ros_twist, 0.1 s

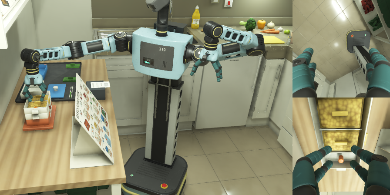R 558 -479 150, 6 4 -100, -54 84 0, 39, tips 19 -27 131, 19 28 131, -19 27 131, -19 -27 131. L 260 309 325, 0 0 -100, -8 -100 0, 112, tips 19 66 131, 19 -66 131, -19 -66 131, -19 66 131. Base. Camera 1600 519 927, -81 -31 -49, -38 92 4

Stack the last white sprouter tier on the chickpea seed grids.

right_twist: {linear: {x: -0.145, y: -0.140, z: 0.021}, angular: {x: -0.02, y: 0.03, z: -0.04}}
right_gripper: {position: 0.078}
right_thumb: {thumb_x: 0.000, thumb_y: -0.121, thumb_z: 0.000}
right_index: {index_x: 0.000, index_y: 0.119, index_z: 0.000}
right_middle: {middle_x: 0.000, middle_y: 0.120, middle_z: 0.000}
right_ring: {ring_x: 0.000, ring_y: -0.120, ring_z: 0.000}
left_twist: {linear: {x: 0.003, y: 0.004, z: -0.002}, angular: {x: 0.00, y: 0.00, z: 0.00}}
left_gripper: {position: 0.112}
left_thumb: {thumb_x: 0.000, thumb_y: 0.000, thumb_z: 0.000}
left_index: {index_x: 0.000, index_y: 0.000, index_z: 0.000}
left_middle: {middle_x: 0.000, middle_y: 0.000, middle_z: 0.000}
left_ring: {ring_x: 0.000, ring_y: 0.000, ring_z: 0.000}
cmd_vel: {linear: {x: 0.000, y: 0.000}, angular: {z: 0.00}}
